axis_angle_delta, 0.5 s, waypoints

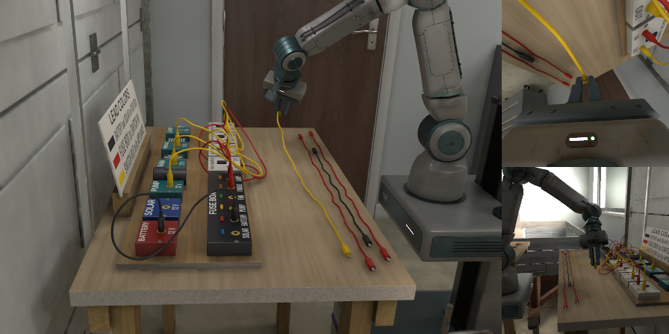R 470 -184 895, -1 -58 -82, 89 -38 25, 11. Base. Camera 672 1224 1266, -8 -93 -36, -100 7 3

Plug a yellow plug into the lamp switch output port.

position: 6.9 4.6 5.1; rotation: 0.58 -0.58 -0.57 33.9; gripper: 0.0
base: 0.0 0.0 0.0
